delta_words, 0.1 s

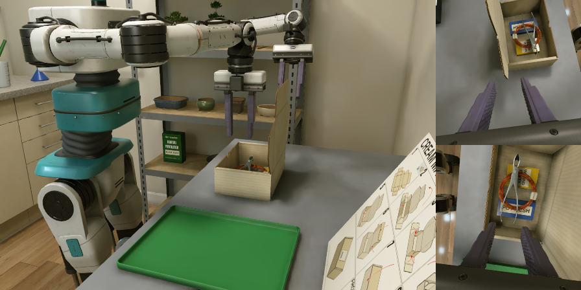R 58 287 956, 1 100 0, 95 -1 -31, 45. L 232 226 1185, -12 88 -46, -95 3 31, 45. Base. Camera 454, 0 32 95, 100 1 0

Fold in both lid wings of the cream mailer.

R left 13 up 24 near 43 tipaway 0 L right 0 B500500500
